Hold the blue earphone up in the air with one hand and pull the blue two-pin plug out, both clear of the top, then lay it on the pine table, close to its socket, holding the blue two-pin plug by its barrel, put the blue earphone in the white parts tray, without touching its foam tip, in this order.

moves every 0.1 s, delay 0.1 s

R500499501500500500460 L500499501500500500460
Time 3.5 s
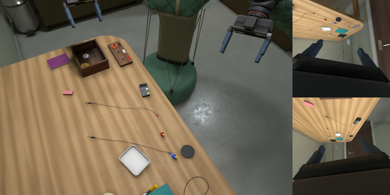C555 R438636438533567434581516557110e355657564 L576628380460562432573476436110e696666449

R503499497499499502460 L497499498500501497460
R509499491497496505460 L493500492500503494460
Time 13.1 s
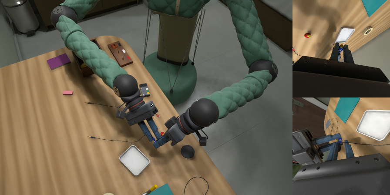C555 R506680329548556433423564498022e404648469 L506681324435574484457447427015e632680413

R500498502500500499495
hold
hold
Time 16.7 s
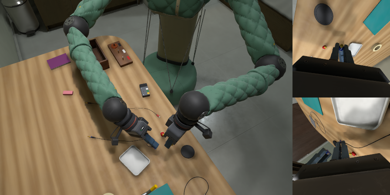C555 R507697328568565467453574548004e418659463 L518684326474595484439471426015e631666407

R500507501
R500501501500500500510
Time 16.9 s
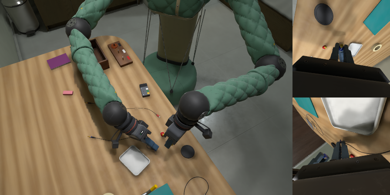C555 R507700328569565468454574550004e419661463 L518684326474595484439471426015e631666407

R499497501499500500506
hold
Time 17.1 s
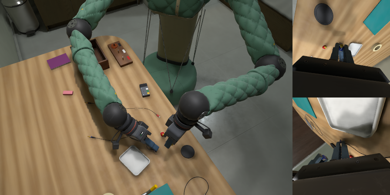C555 R507700328569565468454574550009e419660463 L518684326473595484439471426015e631666407

hold
hold
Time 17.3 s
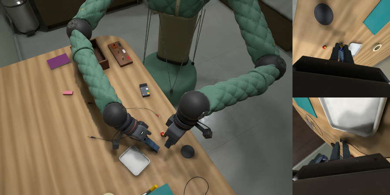C555 R508700328569564467454574549010e419661463 L518684326473595484439471426015e631666407

R499499501
hold
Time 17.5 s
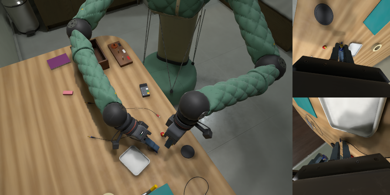C555 R508700328569564467455574549010e419661463 L518684326473595484439471426015e631666407

hold
R499499501500500501500
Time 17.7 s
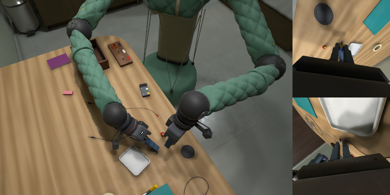C555 R508700328569564467455574549010e419661463 L518684326473595484439471426015e631666407

hold
hold
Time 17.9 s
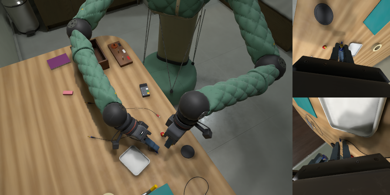C555 R508700328569565468454574549010e419661463 L518684326473595484439471426015e631666407

R500497507
R499495514500500500512
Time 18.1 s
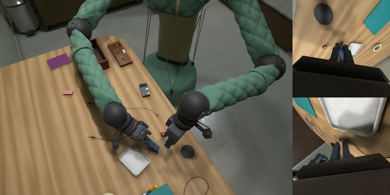C555 R507700328569565468454574550010e419661463 L518684326473595484439471426015e631666407

R496489521
R489483526 L498498502499500499500
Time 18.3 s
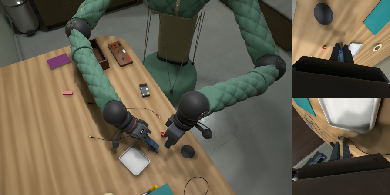C555 R507699331569565468454574550012e415660465 L518685326473595484439471426015e631666407

R477478532e471494517 L492500500499500496500
R466477535e465493523 L483503496500500493500
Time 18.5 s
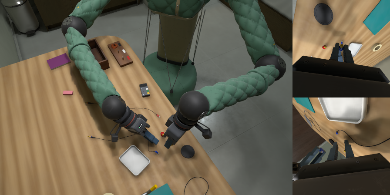C555 R504695337569565467454574550022e407659470 L518685326474595484439471426015e629666406

R459477534 L473503493501500490500
R457478533 L467503491501500488500
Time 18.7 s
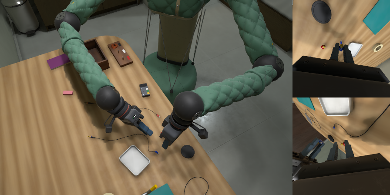C555 R495690346569565467454574549022e398656477 L512686324482597485437477426015e622664404

R456477533 L464501490500500487500
R458478532 L466501491500500487500
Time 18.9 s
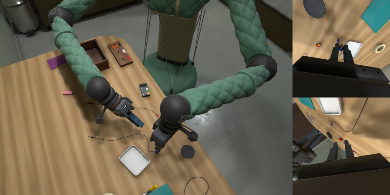C555 R486685352569565467454574550022e390655484 L504687321491599485435483426015e611660401

R464480528 L466503491500500487500e436486493
R473484522 L468507491500500487500
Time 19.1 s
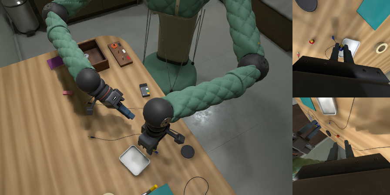C555 R477681359569565467454574549022e384653490 L497688319501599486434490426015e599656399

R486491512 L473513493500500487500
R496496505 L480518494500500489500
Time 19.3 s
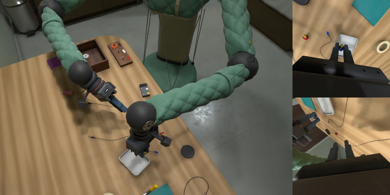C555 R474679361569565467454574549022e381653493 L492690318508599486433495426015e588653399

L489521497500500494500
R501499501 L494519499
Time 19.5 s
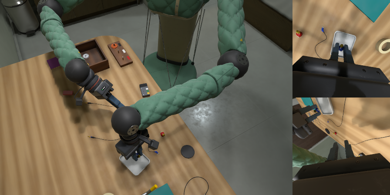C555 R474679362569565468454574549022e381653493 L488694317516598486433501426015e581653399

R502498501 L499514500
L500510501
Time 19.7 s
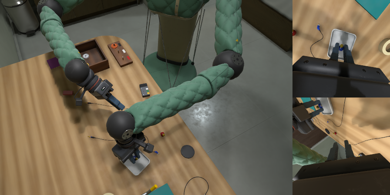C555 R474679362569565468454574550022e381653494 L487699316516598486433501426015e580654400

L501504500
R501499500 L501501501500500500513
